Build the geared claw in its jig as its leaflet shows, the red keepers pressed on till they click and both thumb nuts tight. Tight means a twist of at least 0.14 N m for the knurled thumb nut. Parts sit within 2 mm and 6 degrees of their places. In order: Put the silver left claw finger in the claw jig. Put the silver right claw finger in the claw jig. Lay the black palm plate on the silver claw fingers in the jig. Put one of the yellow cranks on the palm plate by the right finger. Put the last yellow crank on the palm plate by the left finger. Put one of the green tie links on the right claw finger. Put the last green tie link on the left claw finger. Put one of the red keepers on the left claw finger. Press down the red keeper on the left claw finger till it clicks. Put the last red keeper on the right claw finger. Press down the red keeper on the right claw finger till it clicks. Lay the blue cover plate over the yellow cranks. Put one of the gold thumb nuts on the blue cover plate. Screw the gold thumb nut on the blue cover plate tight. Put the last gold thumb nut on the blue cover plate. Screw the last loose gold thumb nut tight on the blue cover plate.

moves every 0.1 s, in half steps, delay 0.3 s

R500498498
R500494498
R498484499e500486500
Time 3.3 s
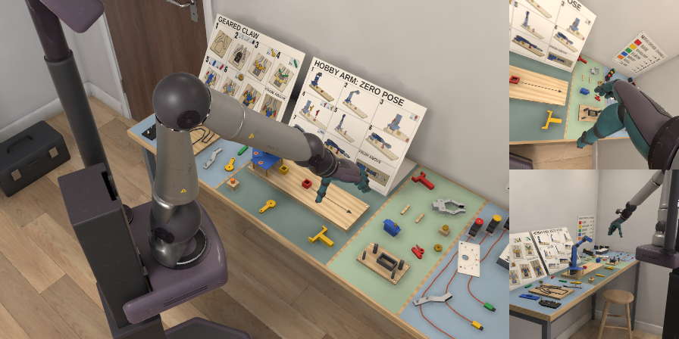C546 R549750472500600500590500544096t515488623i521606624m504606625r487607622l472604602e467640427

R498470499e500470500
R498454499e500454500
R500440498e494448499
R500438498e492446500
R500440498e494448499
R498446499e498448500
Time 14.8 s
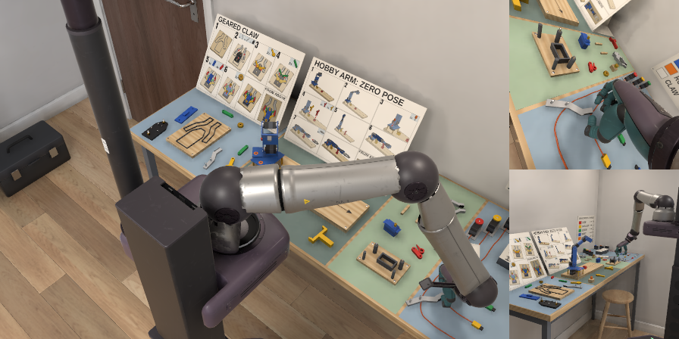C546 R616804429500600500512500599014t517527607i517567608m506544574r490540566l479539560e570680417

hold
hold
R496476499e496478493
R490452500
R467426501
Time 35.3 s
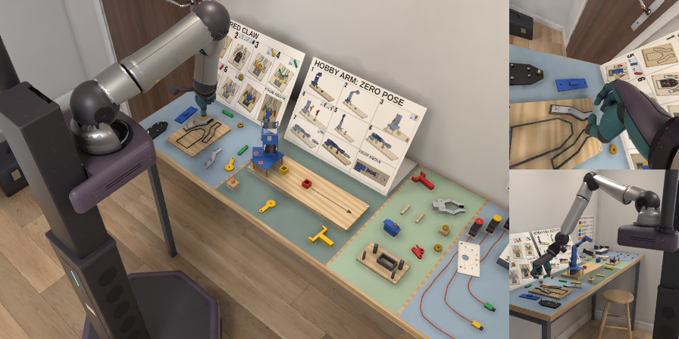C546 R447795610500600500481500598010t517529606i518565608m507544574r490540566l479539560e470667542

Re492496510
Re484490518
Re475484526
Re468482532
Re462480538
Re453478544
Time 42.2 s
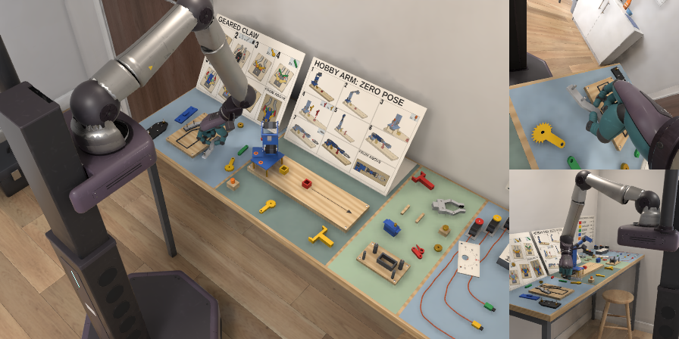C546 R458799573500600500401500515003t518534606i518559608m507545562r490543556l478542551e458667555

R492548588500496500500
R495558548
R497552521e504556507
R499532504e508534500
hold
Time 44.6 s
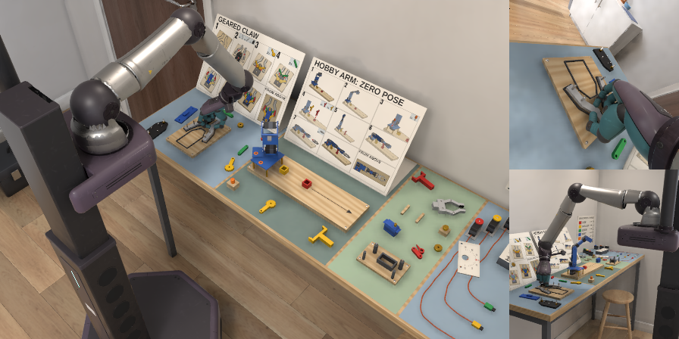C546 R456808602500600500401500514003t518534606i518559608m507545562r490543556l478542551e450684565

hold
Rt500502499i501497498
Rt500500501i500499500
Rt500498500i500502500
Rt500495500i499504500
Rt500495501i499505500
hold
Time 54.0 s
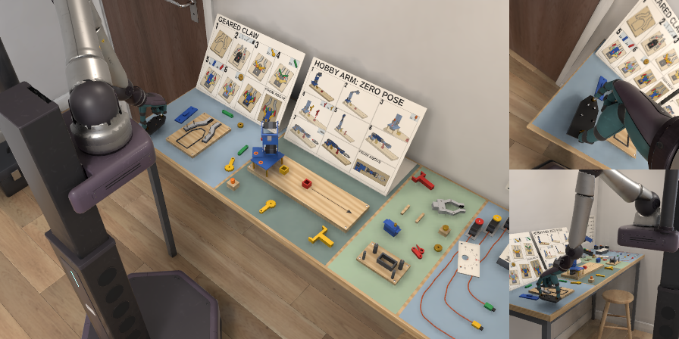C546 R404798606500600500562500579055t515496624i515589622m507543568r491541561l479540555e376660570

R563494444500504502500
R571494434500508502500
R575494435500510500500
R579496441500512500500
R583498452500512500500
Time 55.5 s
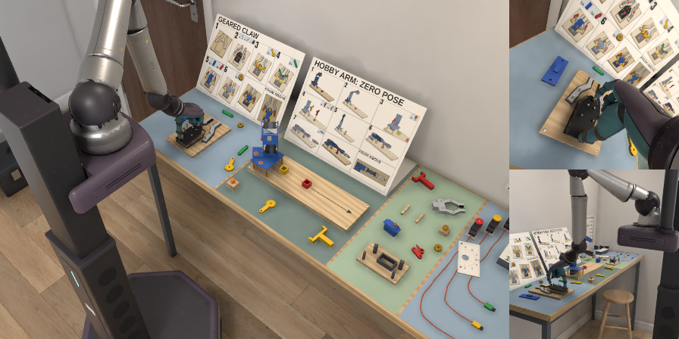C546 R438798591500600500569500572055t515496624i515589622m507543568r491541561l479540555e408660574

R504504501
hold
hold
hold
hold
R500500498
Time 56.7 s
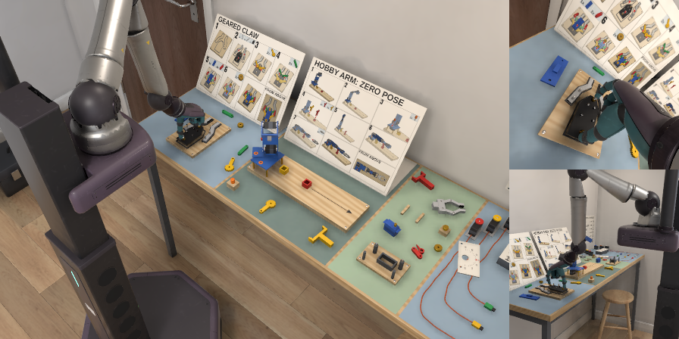C546 R439800592500600500569500572055t515496624i515589622m507543568r491541561l479540555e409661575

R501506498
R500504498
hold
hold
hold
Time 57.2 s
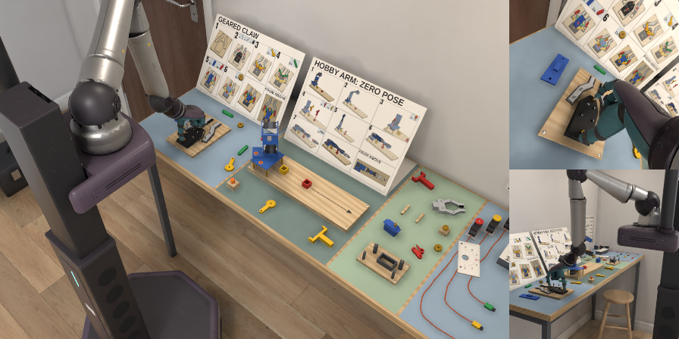C546 R439801592500600500569500572055t514496624i515589622m507543568r491541561l479540555e409663575

Rt501503500i500497500
Rt500499500i500499500
Rt500498500i500502503
Rt500496500
Rt500493499i500512502m500500502r500500501l500500501
Rt501495499m500500504r500500502l500500502
Rt501500500m500500504r500499503
Ri500502500m500500503r500499503l500500502
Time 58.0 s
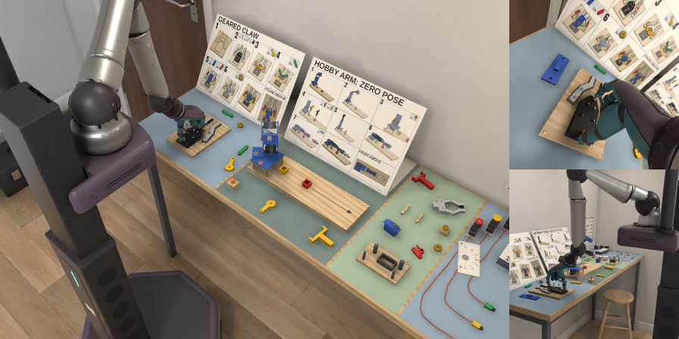C546 R439802592500600500569500572060t514493624i515592625m507543568r491541561l479540555e409664575

Rm500500502l500500502
Rr499500502
hold
Rl500499501
hold
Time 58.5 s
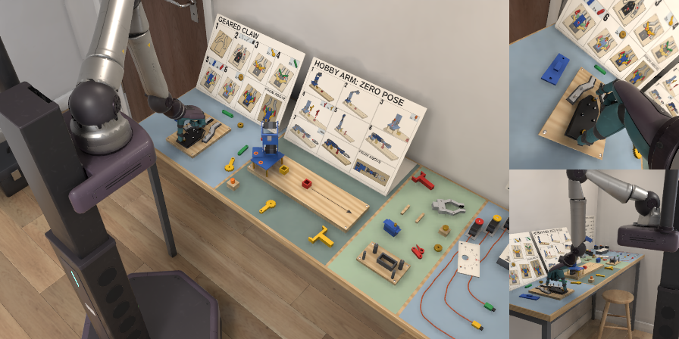C546 R439802592500600500569500572067t515491624i515603625m507543573r490540565l479540559e409664575

hold
R500496498
R500494498
R499484496
R501474496
R501466496
R501462498
R500468498
hold
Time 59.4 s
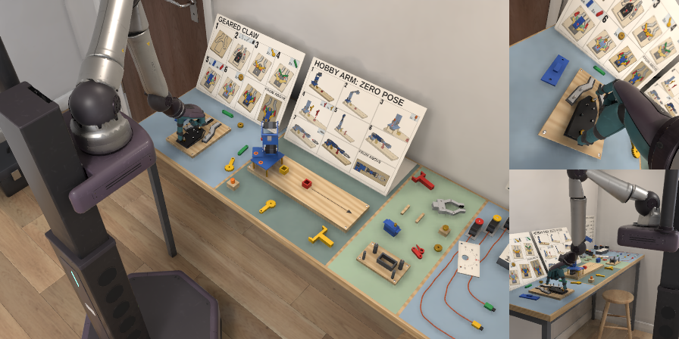C546 R439800592500600500569500572067t515491624i515603625m507543574r490540566l478539560e409662575

hold
R500498498
hold
hold
R522500479t500512500i500488501
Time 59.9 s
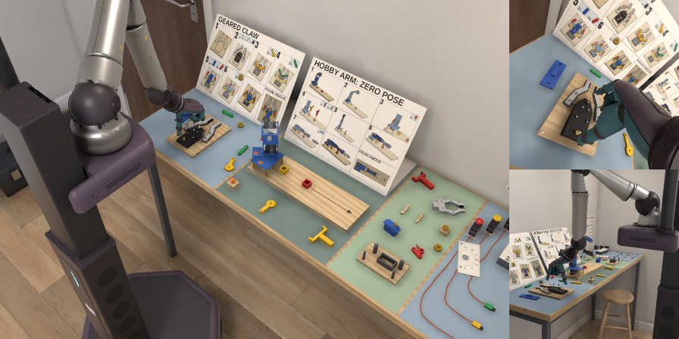C546 R439794592500600500569500572067t515491624i515603625m507543574r490540566l478539560e408656572

R545502457500506500500t500513498e540506497
R573502427500530500500t500512496i500489497
R589502414500558500500t500509490i500491489
R592500409500584500500t501511484i501488482
R587498414500598500500t501511487i501490486
R583500417500604500500t501512492i501490493
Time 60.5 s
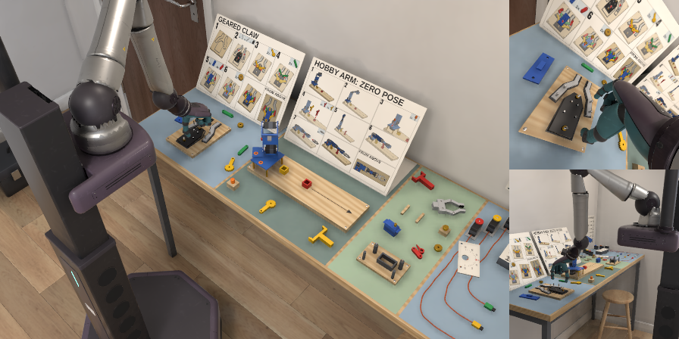C546 R447795585500600500575500566045t515506621i515588624m507543574r490540566l478539560e413657572

R580504420500604500500t500510497i501490498
R575522425500592500500t500505499i500494499
R565542436500574500500i501495500
R546554459500546500500i500497500
R524552478
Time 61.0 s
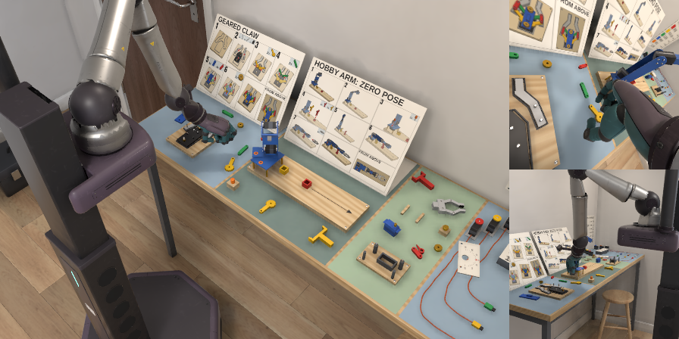C546 R466796567500600500600500500019t517523607i517570608m507543574r490540566l478539560e412660574

R508534492t501503500
R501518494500502498500t501504500i500499500
Rt500502499i500497499
Rt500502500i500499500
Rt500502499i501497499r500501499l501500499
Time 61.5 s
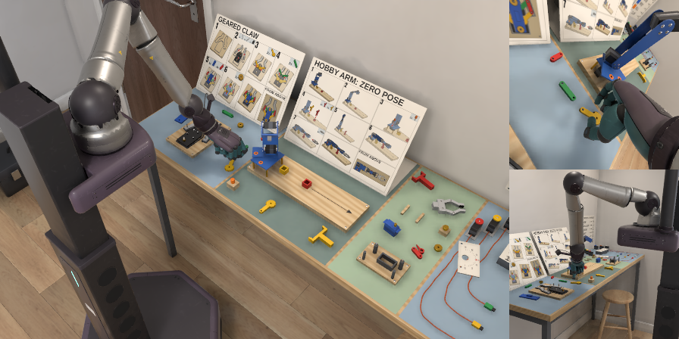C546 R474805561499600500596501474015t517525607i517567608m507543574r490540566l478539560e406676579

R501502496t500500501i500501500r500501500l501500500
R503516497t500501500
R503534497500502500500r500500501
R503540497
R501534498
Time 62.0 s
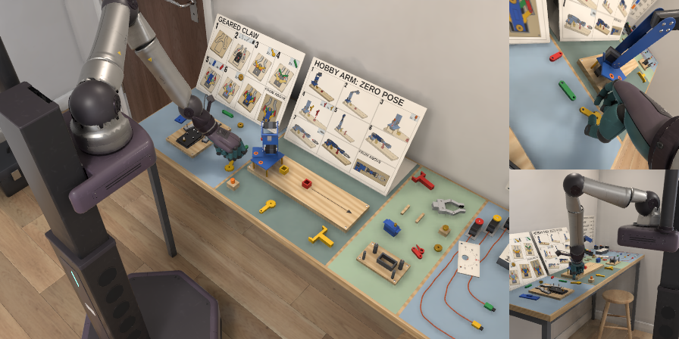C546 R474806561500600500596500473012t517528606i518565607m507543574r490540566l479539559e404678579

R500522498
R499516496
hold
R501504496
hold
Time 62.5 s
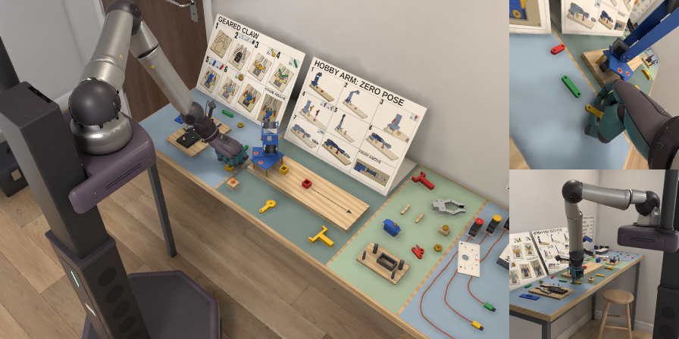C546 R474812561500600499596500473011t517528606i518566607m507543574r490540566l479539560e405685580

Rt500499500
hold
Rt500505500i500496501
R500500498t500505501
Ri500496501
Ri500495500
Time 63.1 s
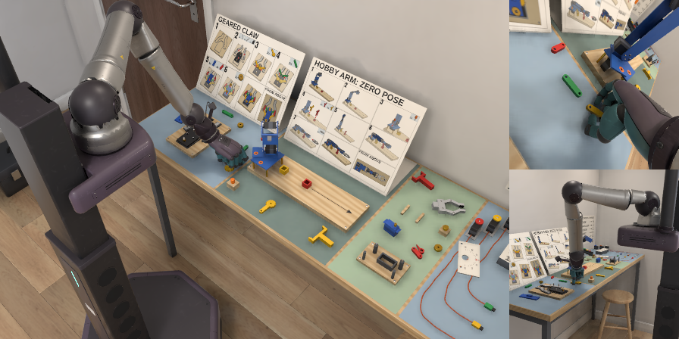C546 R474813561500600500596500473012t517528606i518566607m507543574r490540566l479539560e405685580

Rt500501500
Rt501502499i501495500
Rt501503499i501495500
R499500496t500501500i500499500
Rt500501499i500499499r500500499l500500499
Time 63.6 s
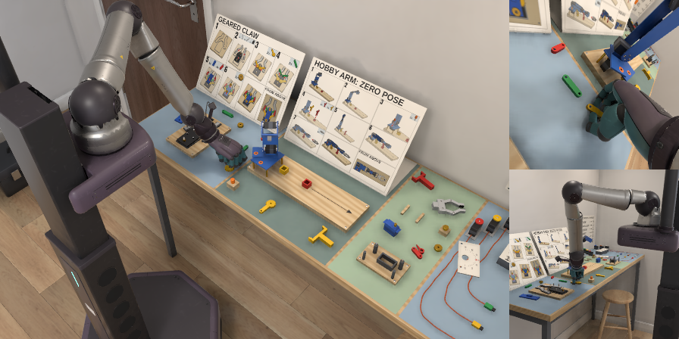C546 R474813561500600500596500473004t517533607i518560608m507543574r490540566l479539560e405686580

Rt500503498i500497498m500500497r500500497l500500497
hold
Rt501504498i501495498m500500497r500500497
R500498498m500500497r500500497l501501497
R500494498m500500497
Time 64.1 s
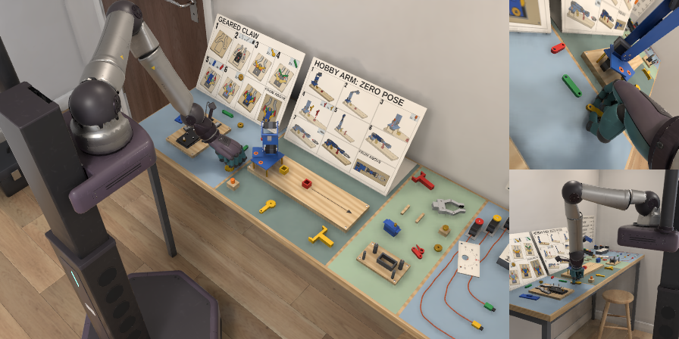C546 R474813561500600500596500473002t517534606i518558607m507543573r490540565l479539558e405685580

R500488498t500504499m500500497r500500497
R501480498m500500497r500501497l500500498
R501472498
R501464498m500500497r500501497l500500498e491470498
R499460496e485468497
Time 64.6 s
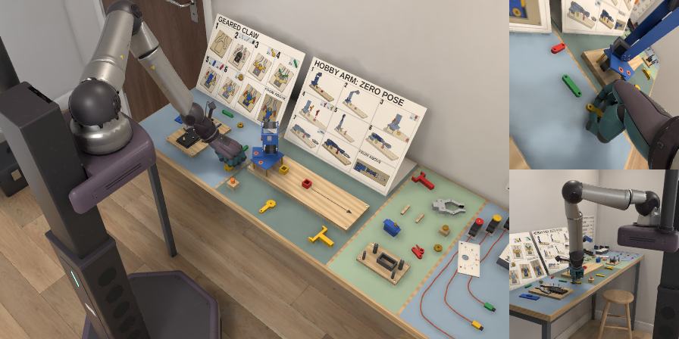C546 R474813561500600499596500473001t518534606i519557607m507543568r490540561l479540554e405685580

R499470496e485480497
Rm500501498r500501499l500501499e487494499
Re494502499
hold
Rm500501500r499501499l500501499
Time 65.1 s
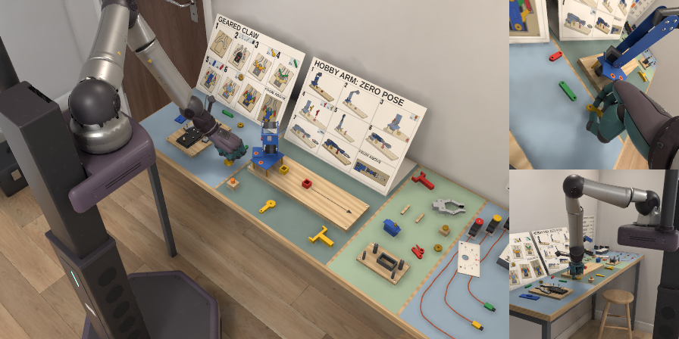C546 R474806561500600500596500473001t517534606i519557608m507543564r490541557l479540552e403679580

R498498492
R480496474
R458492452500504500500
R432478428502518501500
R417466419502534500500
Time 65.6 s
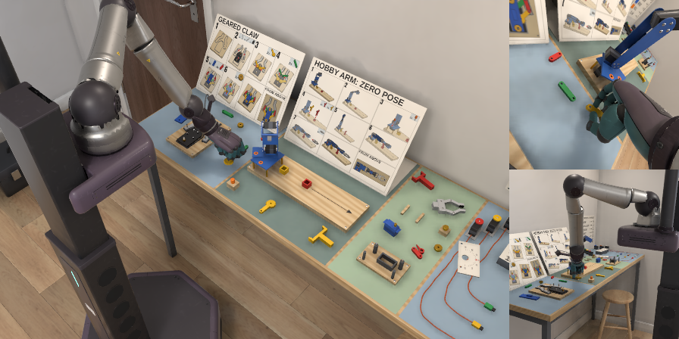C546 R474805561500600500596500473002t517534606i519557608m507545563r490542556l478542551e402679580

R429462443502538500500e459460493
R449472477500534500500e482458492
R469480507500530502500e539448481
R477484516499528502500
R477482518499526502500
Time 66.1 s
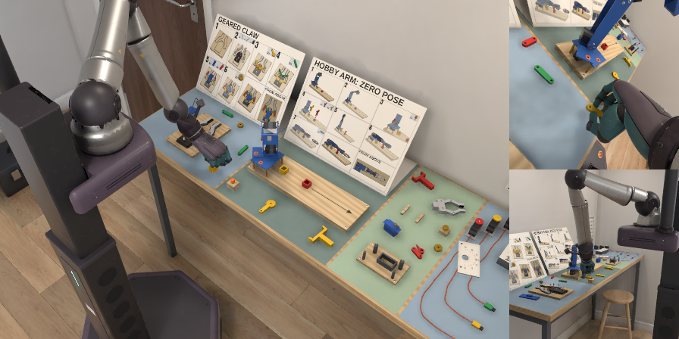C546 R462801548501600500591500459002t517534606i519557608m507545563r489542556l478542551e403670578

R475480518498526500500
R469482526500532500500e567462472
R448488549502554500500e574476473
R426492571500576502500e573490477
R409498587500592502500e564512485
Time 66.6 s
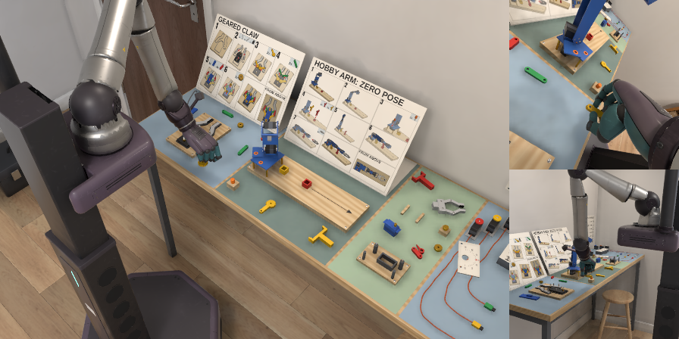C546 R456796551500600500581500441002t517534606i519557608m507545563r489542556l478542551e413659573

R411508593499594502500e575538489
R437526593500590502500e598568488
R478538591500582502500e615594482
R527536588500564502500e616598471
R555526580500544502500e599590467
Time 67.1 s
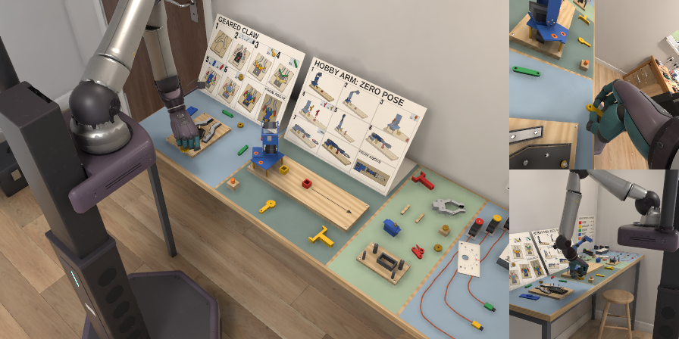C546 R440795565501600500540500408002t517534606i519557607m507545563r489542556l478542551e427658569

R562514564502524500500e566566474
R547508543
R526504523
hold
hold
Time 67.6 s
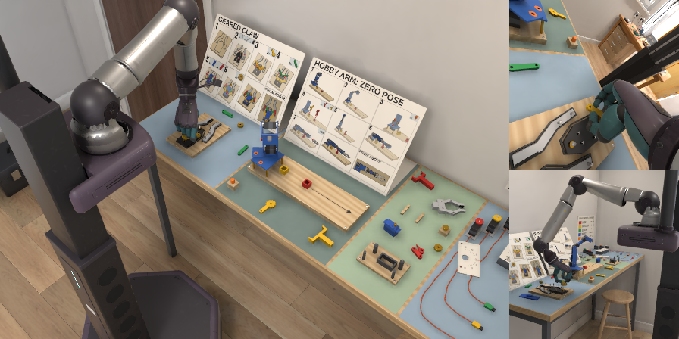C546 R443801584499600499497499400002t517534606i519557607m507545563r489542556l478542551e449676565

hold
hold
R501504498
R504506499
hold
R501502498
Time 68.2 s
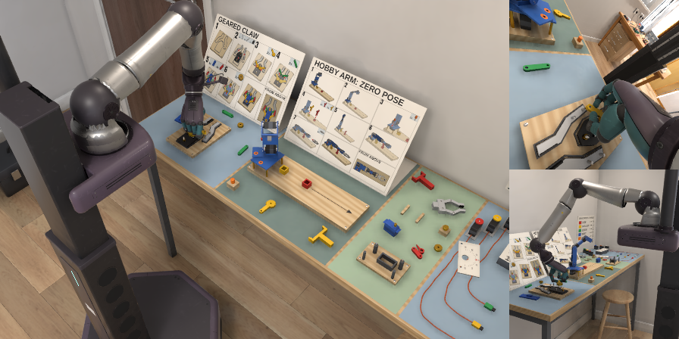C546 R446802587500600500496500400002t517534606i519557607m507545563r489542556l478542551e450679565

hold
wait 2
R499490502
R496484509
R486482528
R475490545
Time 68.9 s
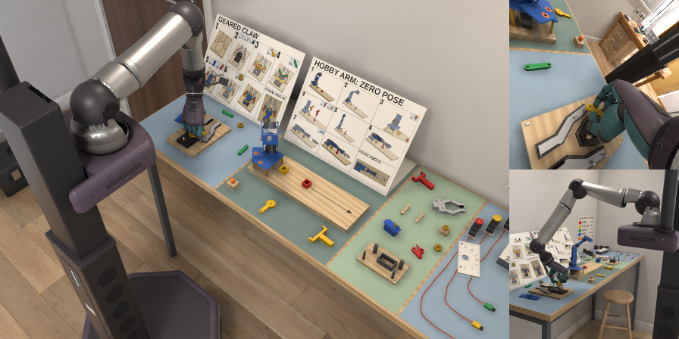C546 R447803587500600500496500400002t517534606i519557607m507545563r489542556l478542551e450679565

R468494559
R469498561e483540516
R474502549
R483510535
R490516517
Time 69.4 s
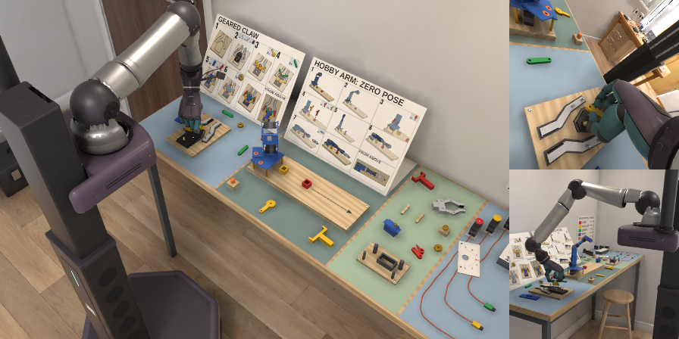C546 R443801594500600500496500400002t517534606i519557607m507545563r489542556l478542551e447681567

R496516507
R498510500
hold
hold
hold
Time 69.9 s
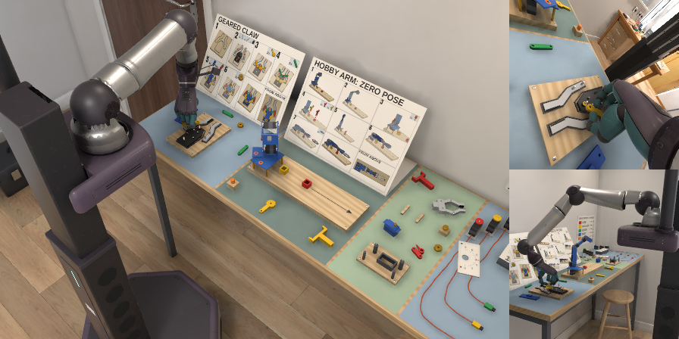C546 R439803601500600500496500400002t517534606i519557607m507545563r489542556l478542551e445688569

R503500493
R504502491
R506502488
R504500491
R503498493
R503498493
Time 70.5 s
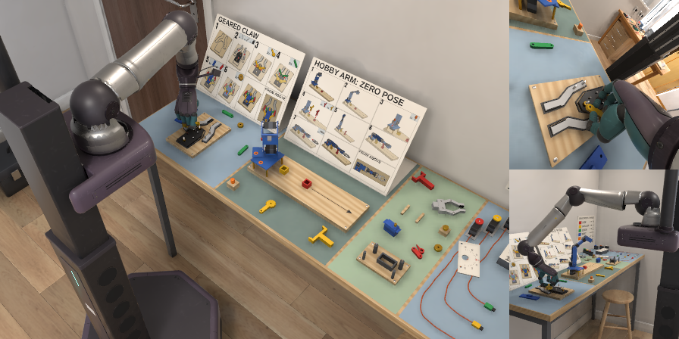C546 R440804601500600500496500400002t517534606i519557607m507545563r489542556l478542551e445688569

hold
hold
R498498500
R497498503
hold
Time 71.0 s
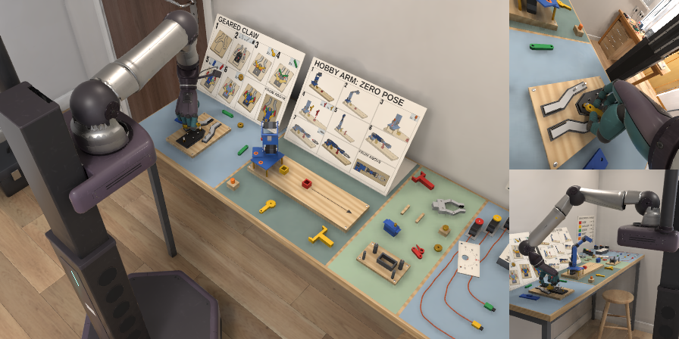C546 R440804600500600500496500400002t517534606i519557607m507545563r489542556l478542551e446688569

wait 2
R500500498
hold
R500496498
R499486496
R504478489
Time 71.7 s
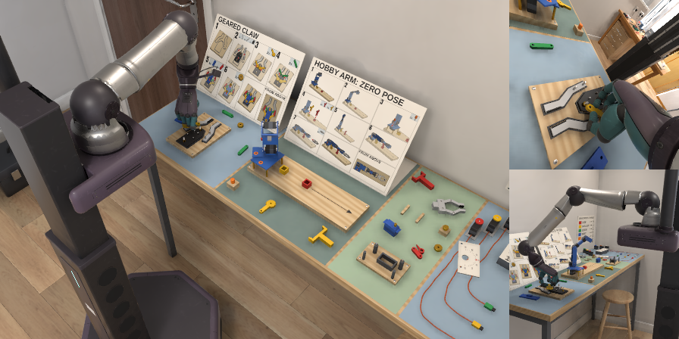C546 R440804601500600500496500400002t517534606i519557607m507545563r489542556l478542551e445688569

R517480465
R529486440
R534494426
R530498434
R522506452
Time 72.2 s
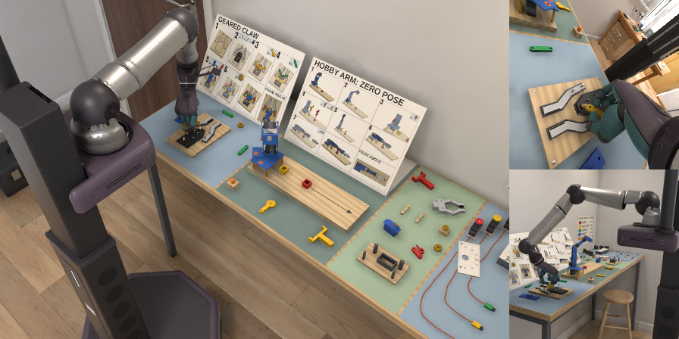C546 R440801599500600500496500400002t517534606i519557607m507545563r489542556l478542551e446685568

R512512473
R505512487
R501506494
hold
hold
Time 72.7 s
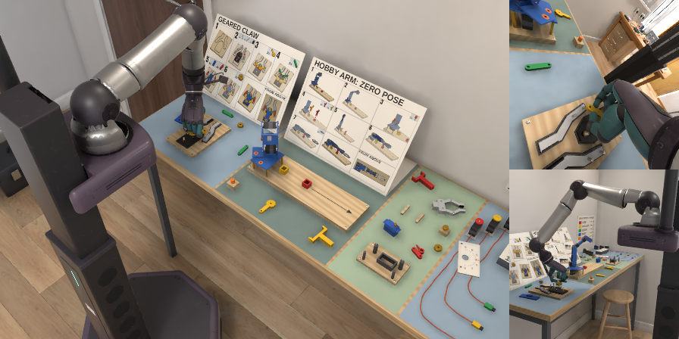C546 R447802588500600500496500400002t517534606i519557607m507545563r489542556l478542551e453681563

R500500498
R500502498
R500506498
R499508496
R501508496
R501510498
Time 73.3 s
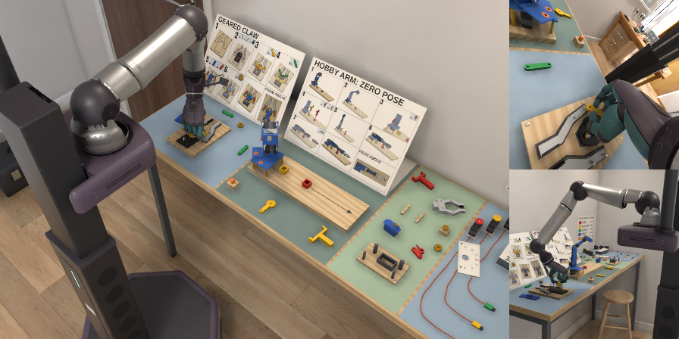C546 R447803587500600500496500400002t517534606i519557607m507545563r489542556l478542551e453681563

R501510498
R500510498
R500510498
R500510498
hold
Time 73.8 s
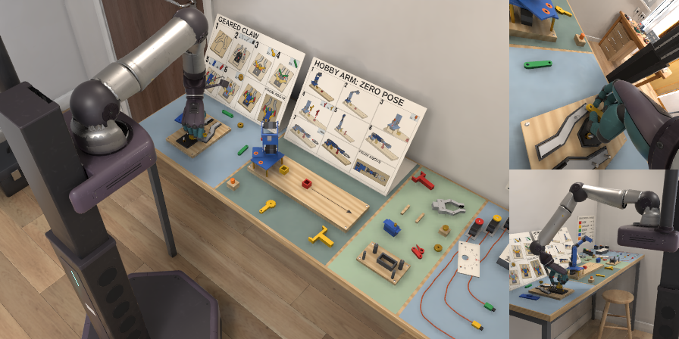C546 R447805587500600500496500400002t517534606i519557607m507545563r489542556l478542551e453683563

hold
hold
hold
Rt500502500i500497499
Rt500501500i500499500
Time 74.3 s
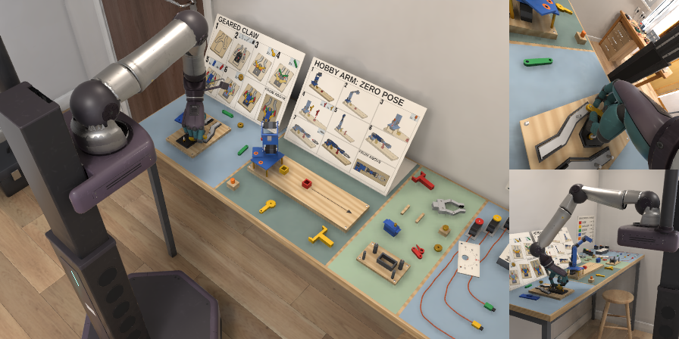C546 R447807587500600500496500400002t517534606i519557608m507545563r489542556l478542551e453685564

Rt500498500i500502500
Rt500496500i500504499
Rt500495501i500505500
Rt500497500m500500501r500500501l500500501
Ri499503500m500499505r500500503l501498504
Rt500500499
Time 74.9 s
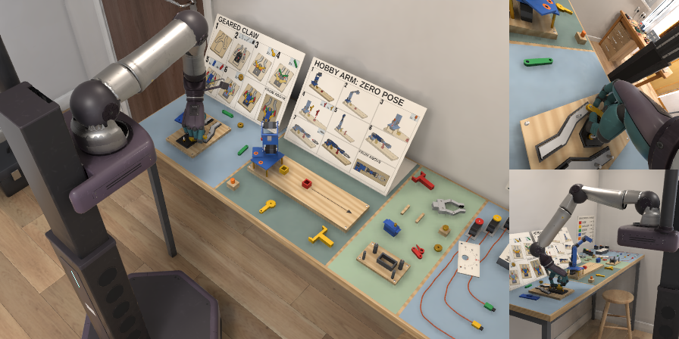C546 R447807587500600500496500400005t517532606i518559608m507545563r489542556l478542551e453685564

R500500498m500499503r500500502l501499502
Rr500499501
R500498498
R500492498
R500484498
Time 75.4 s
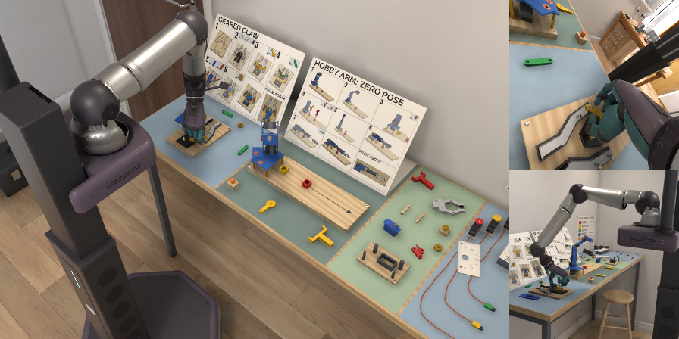C546 R447807587500600500496500400009t517530606i518564607m507544567r490542559l478540554e453685563

R500472498
R501462496r500500501e499468496
R501456496m500500503r500500502l500500502e499466496
R501462498m499500505l500500503e496470499
Rm499500505r500500502l500500503e500486498
R500490498m500500504r500500502
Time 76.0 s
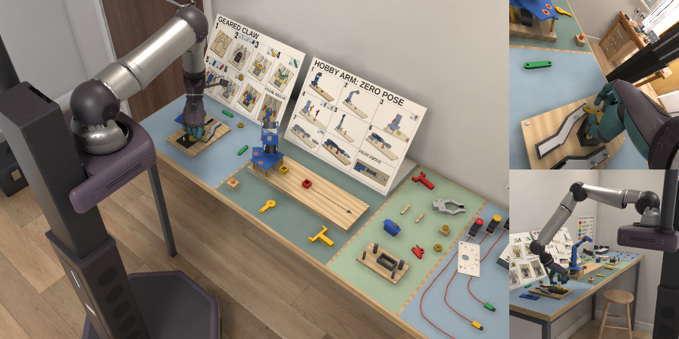C546 R447804587500600500496500400009t517530606i518564607m507544567r490541560l478540554e453682563

Rm500500502r500500502l500500502
Rr500500502
Rm500500501r500500502
R505492487500498500500t500498500i500502500
R514478464l501499501
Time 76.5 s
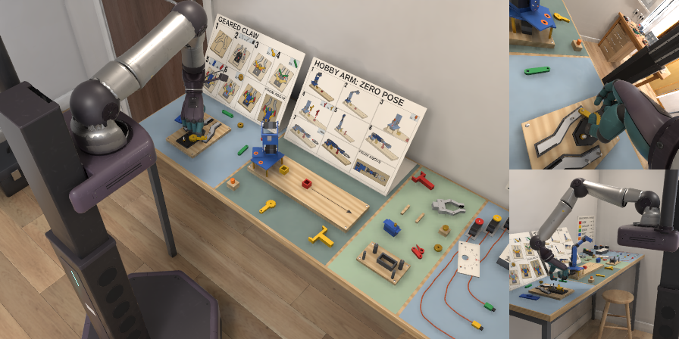C546 R447799587500600500496500400009t517530606i518564607m506543574r490541563l478540558e453678562

R527472430500484500500r500499501
R541476394500464500500
R548488372500438500500r500499501
R552494369500418500500
R548496378500402500500
